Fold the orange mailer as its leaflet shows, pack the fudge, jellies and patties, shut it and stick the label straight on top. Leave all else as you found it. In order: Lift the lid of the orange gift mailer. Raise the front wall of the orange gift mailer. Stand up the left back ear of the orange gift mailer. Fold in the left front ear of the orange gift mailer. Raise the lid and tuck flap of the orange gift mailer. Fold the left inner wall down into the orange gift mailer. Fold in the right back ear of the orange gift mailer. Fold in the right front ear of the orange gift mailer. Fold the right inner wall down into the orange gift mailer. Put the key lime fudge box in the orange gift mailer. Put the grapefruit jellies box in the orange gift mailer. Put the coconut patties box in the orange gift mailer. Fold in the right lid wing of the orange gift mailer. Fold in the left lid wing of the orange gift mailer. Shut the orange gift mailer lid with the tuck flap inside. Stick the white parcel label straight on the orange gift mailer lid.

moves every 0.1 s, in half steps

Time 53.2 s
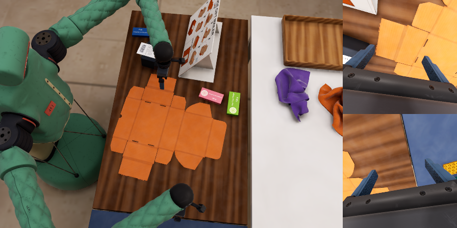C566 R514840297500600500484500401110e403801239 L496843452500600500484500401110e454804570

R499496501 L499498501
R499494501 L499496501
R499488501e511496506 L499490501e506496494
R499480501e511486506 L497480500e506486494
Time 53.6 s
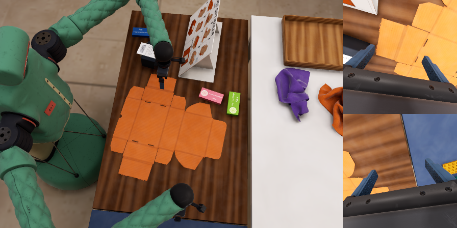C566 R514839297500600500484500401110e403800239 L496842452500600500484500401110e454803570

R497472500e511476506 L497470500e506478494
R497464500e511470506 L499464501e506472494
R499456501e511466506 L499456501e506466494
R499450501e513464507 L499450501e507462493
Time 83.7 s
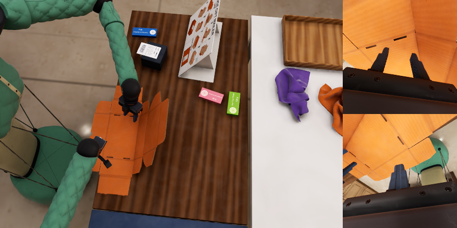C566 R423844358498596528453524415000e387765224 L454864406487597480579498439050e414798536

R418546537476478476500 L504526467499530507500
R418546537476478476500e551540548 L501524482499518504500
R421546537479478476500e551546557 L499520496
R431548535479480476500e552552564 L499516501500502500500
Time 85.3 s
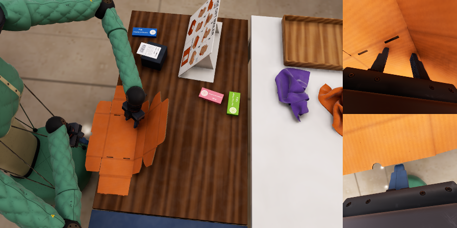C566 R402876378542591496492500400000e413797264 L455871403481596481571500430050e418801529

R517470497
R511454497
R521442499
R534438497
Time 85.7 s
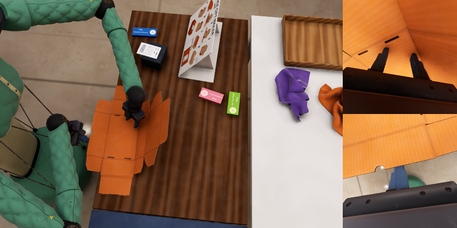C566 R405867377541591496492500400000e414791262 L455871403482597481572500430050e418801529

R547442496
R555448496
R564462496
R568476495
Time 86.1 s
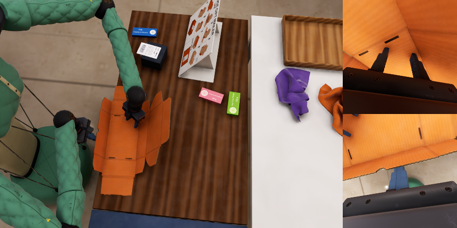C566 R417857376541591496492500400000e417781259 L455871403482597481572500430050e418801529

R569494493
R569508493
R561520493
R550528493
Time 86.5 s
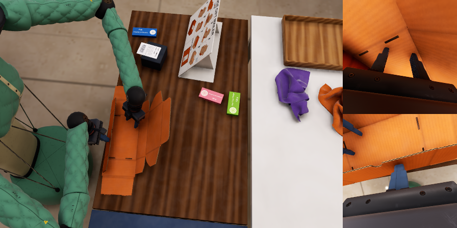C566 R431860375542591496492500400000e417777257 L455871403482597481572500430050e418801529

R533526496
R511520497
R501512499
hold
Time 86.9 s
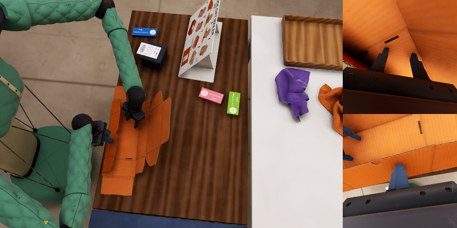C566 R434863375542591496492500400000e417778257 L455871403482597481572500430050e418801529

hold
hold
hold
R499506499
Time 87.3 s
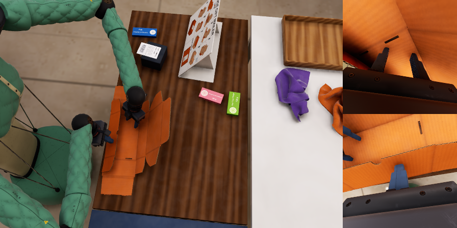C566 R434863375542590496492500400000e417778257 L455871403482597481572500430050e418801529

hold
L494492511500498500500
L491458528499494499500
L494438551493492493490
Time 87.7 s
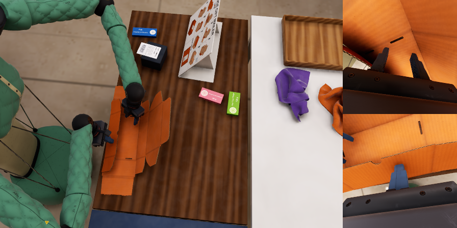C566 R434863375542591496492500400000e417778257 L455866407483597480574499432050e417799532

L497450574486494486500e450456583
R497504500500500500500 L498474586482494482480
L501484592479494479500
L505488591476496479490
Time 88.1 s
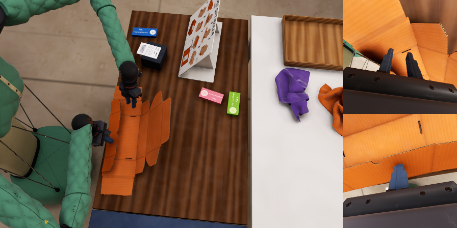C566 R434863375543590496492500400000e416778257 L455860425498594466575479437021e402790552

L511490585475496480500
L525494568472498483490
L547500544469500489500
L568506526466504494490
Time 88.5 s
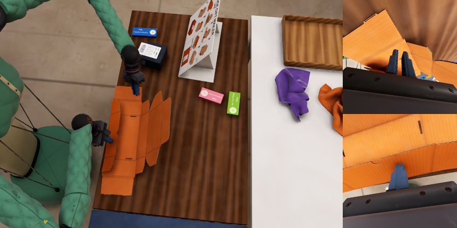C566 R434863375543590496492500400000e416778257 L462860438508584447572458445000e386783566

L579508511466504497500
L581510493470506499500
L578518470476506501500
L558516462484506501500
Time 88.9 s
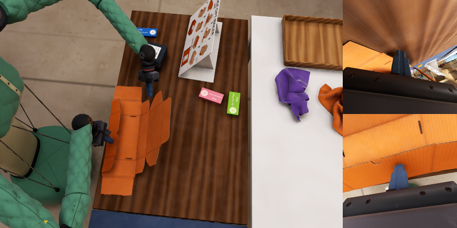C566 R434863375542590496492500400000e416778257 L479863436505572430570448451000e388790561

L527506479492502500500
L506498494
hold
hold
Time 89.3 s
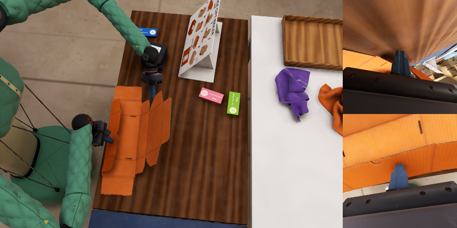C566 R434863375543590496492500400000e416778257 L481864435505570429570446452000e390793559

hold
L497498497
L497498494
L497496494
L496496496
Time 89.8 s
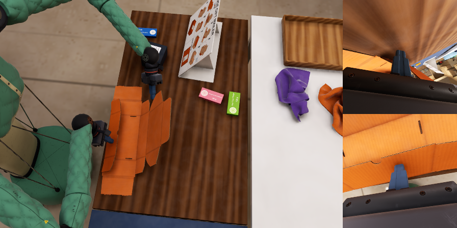C566 R434863375543590496492500400000e416778257 L481864434505570429570446452000e391793558

hold
hold
L485512467e518512482
L466524441
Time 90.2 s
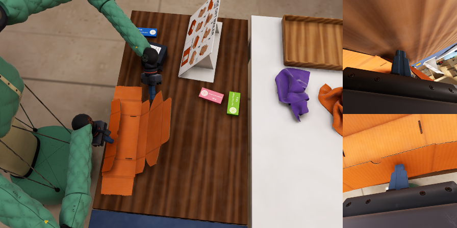C566 R434863375543590496492500400000e416778257 L480865432505570429570447452000e391794558

L445510456
L431488487501500499500
L426466491504502496500
L431456473507502493500
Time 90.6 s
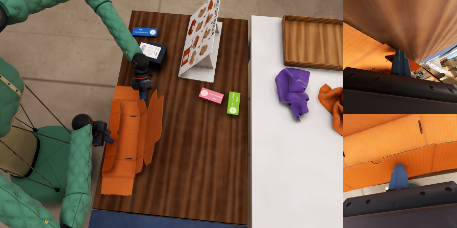C566 R434863375543590496492500400000e416778257 L467864426505571430569446451000e389792560

L444456446509504492500
L462470428510504490500
L487486417510504490500
L506502412509504489500
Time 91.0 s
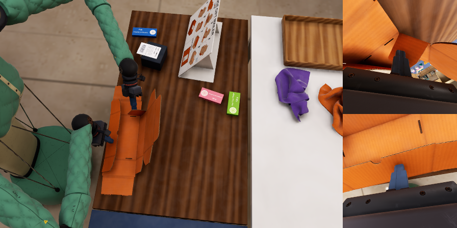C566 R434863375543590497492500400000e416778257 L459858412509575435564445446000e394794556

L528522424509504492500
L540534438506502494500
L530524462
L510508487
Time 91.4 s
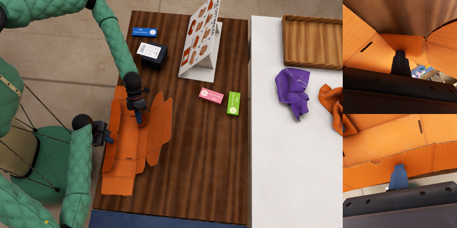C566 R434863375542590496492500400000e417778257 L466864400511578438561445442000e403802544

hold
hold
hold
L493496501
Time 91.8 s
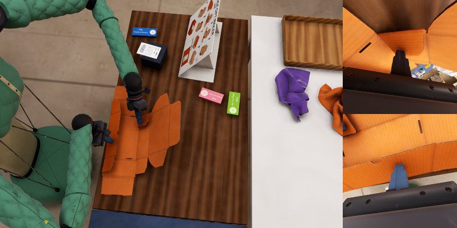C566 R434863375543590496492500400000e416778257 L466864399512577438560445442000e403802544

L466488514e490486518
L438478531
L431466544
L438458551
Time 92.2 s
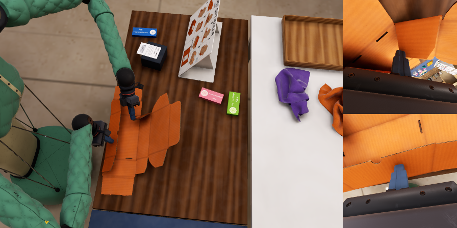C566 R434863375542590496492500400000e416778257 L456860405512578438561445443000e396797552

L457448554
R497498497 L473446561
R483480497501496501500 L481464578500490508500
R466460494500492500500 L483484590497480517510
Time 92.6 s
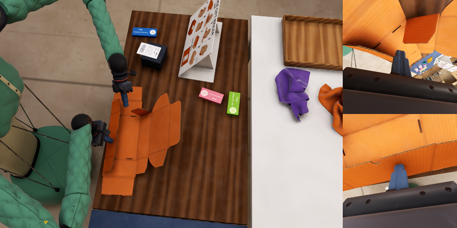C566 R433862375542591497493500400000e416777256 L449851419512578438563446444000e387787564

R448460496500492500500 L476496589499474521507
R439466498500496503500 L469502573501474524510
R458448491501502513500 L462508552507474524500
R486424483503506523512 L457512537510474524508
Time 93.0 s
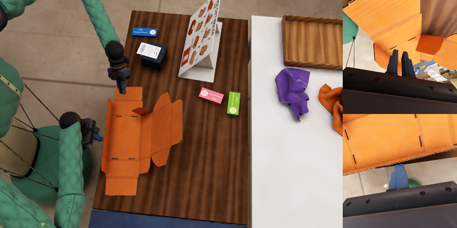C566 R422852374539592499496500400000e415774253 L443851436510580441581459458010e375778573

R511436480504514527500 L453514524511476523500
R525462483507522524523 L449516520513476524509e494492506
R534484489507528521500 L443518517513476524500
R535494490508530520512e494494492 L436518513511476523517
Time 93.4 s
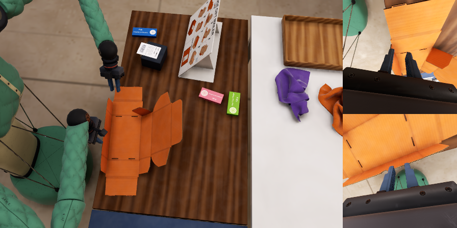C566 R427843371522598498481502402023e413767248 L433855441506586450593477472027e371775575

R535498490508530520500 L422522504510482518500
R535498490507530518511 L410526494507486516513
R535500490507530518500 L412524477506486511500
R535498490510530518512 L429520460504486510500
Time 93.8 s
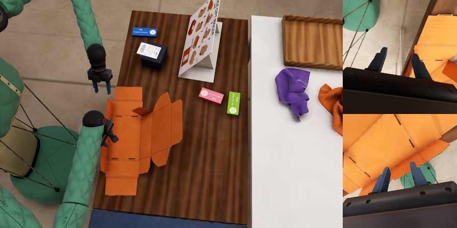C566 R435844369507600500459503409046e412767247 L415861439502589455598490483057e368777576

R535500490510530518500 L465512445506482514500
R538502490507530518509 L493504439506478517500
R534510492508530517500 L504498459503484511500
R530522493510530518503
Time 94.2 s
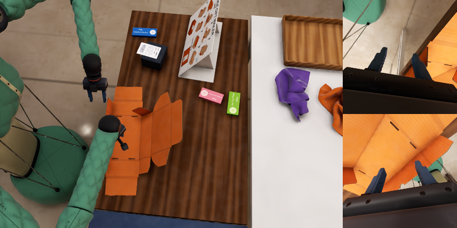C566 R443845368494600506440502420067e410770245 L412862429498591458600500496057e374788570

R523546494510528516500
R516572496511526514500
R508592497511524511500
R507592499511522509500e482554504
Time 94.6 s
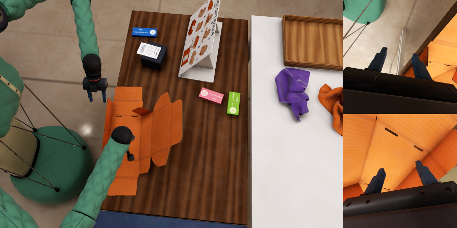C566 R447859367485598516425499434070e406780245 L412862429499590457600500496057e374788570

R504566499507514504500
R500538497
R497518500501500499500
R497512500
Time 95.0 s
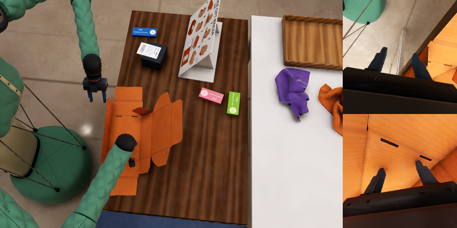C566 R448870367484597520421500439070e404785246 L412862429499590457600500496057e374788570

R499510499 L499498499
R497510497
R497512497
hold
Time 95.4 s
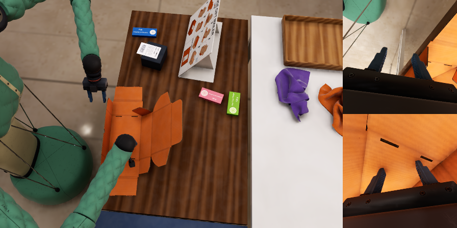C566 R448871367484597520421500438070e404785246 L412862429499590457600500496057e374788569

hold
L527498482501496501504
L554498466501492501500e545528466
L567496462e552526462
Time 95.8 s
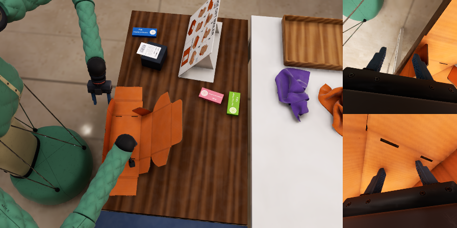C566 R448871367484597520421500438070e404786246 L419863425499591458600501500061e379791566

L559496463e547526462
L548496452e548534455
L534498435499500499490e552542445
L519498422e552546439
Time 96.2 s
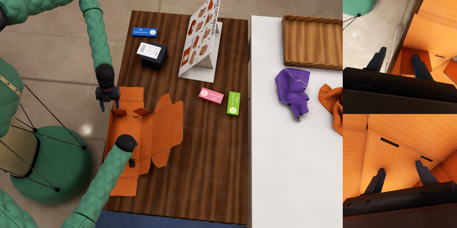C566 R449871367485597520421500439070e404785246 L429863414500591458600501500060e389798557

L504496425500500497465e547544439
L496496448
L494498472500500500490
L494498486500500500474
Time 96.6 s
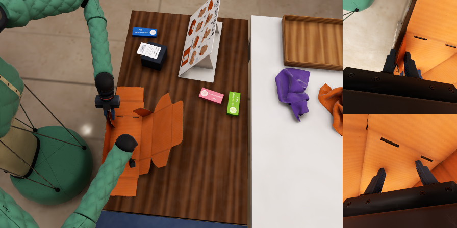C566 R449871367485597520421500439070e404785246 L430862405500591458600500500011e395804549

L494498489
hold
R497510500
R508498500501496501500
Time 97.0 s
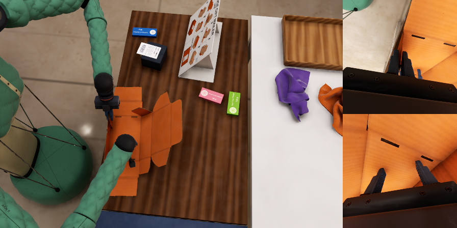C566 R448871367484597520422500438070e404785246 L429863404501591458600499501007e396805548

R521488499500494500500 L500496494499504501500
R540488497500502500500 L528496500499510501500
R550490499500510500500 L559496506500512500500
R554496497500514500500 L575498507500514500500
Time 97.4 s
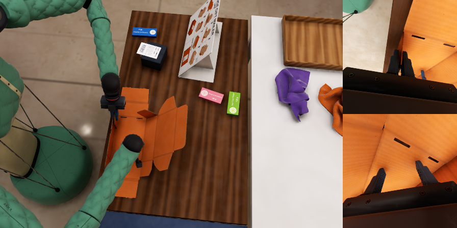C566 R458869367484597520420499440070e407784248 L438862404497591458600500494007e399804547

R551498497501514499500 L572498507500512500521
R531504497 L548496509499508499500
R510508499 L524496516499502499530
R497506500 L515498550
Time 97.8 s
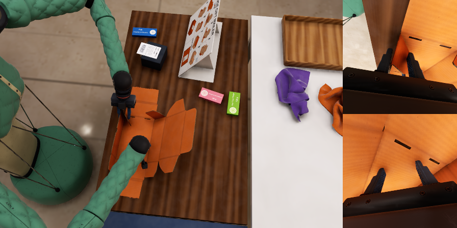C566 R464871366485597522417500444070e408785250 L447862408496591458599500489037e401801546

L511498585500500500500
L510500595501508496500
R496494499500500500492 L508502582500518492492e472460542
R500458494500502500500 L508502559503528489500
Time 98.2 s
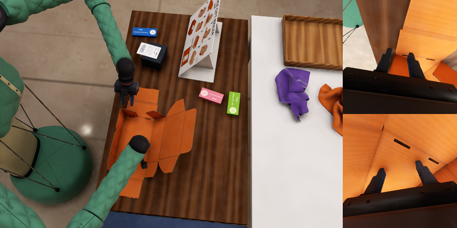C566 R463870366485597521417500444070e408785250 L450863427495591459598496480029e393792558

R506418489500504503489e507464490 L508502540503532486484
R523406480504512510500e510460493 L506502531503534486500
R535416476507522518500e508472497 L504504530501534484493
R545432475507526521500e510484504 L507506530503534483500
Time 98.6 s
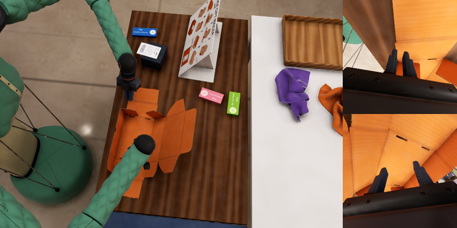C566 R469852362479594526412493454059e408777247 L451864434496592461589486456014e390788561

R551438475508528523500e511490509 L508508528504534484494
R551444475508526523500e513492510 L510510524503534486500
R554442472508528523497 L511512523503534486494
R550442473507528521500 L514514523503534486500
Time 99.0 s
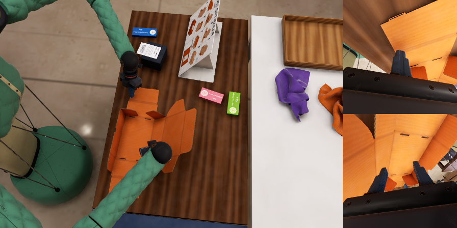C566 R481840357470588536406480472058e410774247 L454867440496593464573478435000e389786563

R551442475507528521500 L514516520504532487500
R551442475508528523500 L508510511503520492500
R552442473508528523500 L503502503501508496500
R552442473507528521500
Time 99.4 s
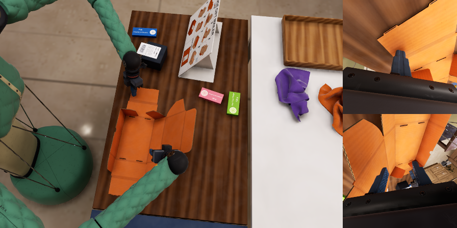C566 R493828352465581548407465490056e411772248 L456869442497594466563476426000e390786563

R554442475507528521500
R555444476508528523500
R557454478510526524500
R565468480514524523500
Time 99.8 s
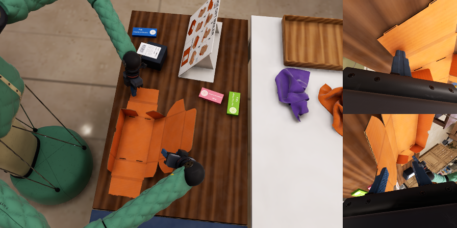C566 R506817347462570560414450505056e415770251 L456869442497594466563476426000e390786563

R575486485516522521500e539512559
R583508490520520520500
R582520495523516517500
R550518499516510510500
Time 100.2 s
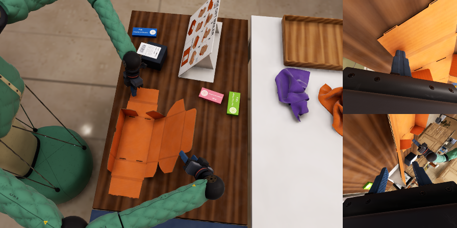C566 R523820346462555574423436508056e422774264 L456869442496594466563476426000e390786563

R516504499
R497496497
hold
hold
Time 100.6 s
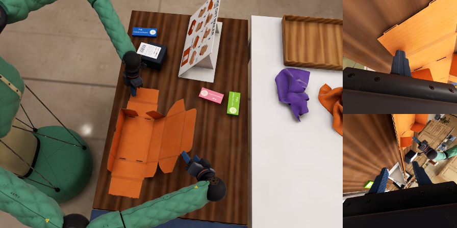C566 R524819346463554575423436508056e423775266 L456869442497594466563476426000e390786563

L499498499
R500500500
R500500500
hold
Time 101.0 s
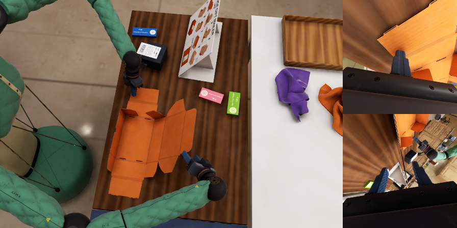C566 R524820346463554575423436508056e424775266 L456869442497594466563476426000e390786563

hold
hold
R477518523500502500484
R457540548499504499470
R448552561500504497500
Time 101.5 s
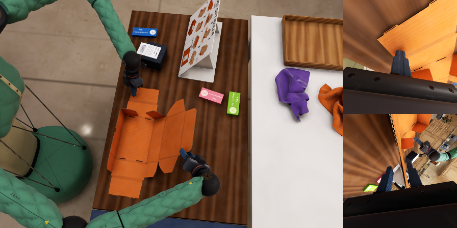C566 R519826353464555575423437510026e421779264 L456869442497594466563476426000e390786563

R455542554500504497500
R469526534501504499500
R486506511
hold
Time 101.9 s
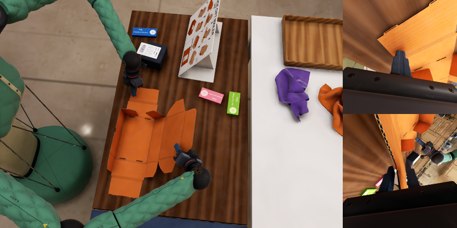C566 R514831359466555576423438511026e418783262 L456869442497594466563476426000e390786563

R499498499500500500474
hold
R499496499
hold
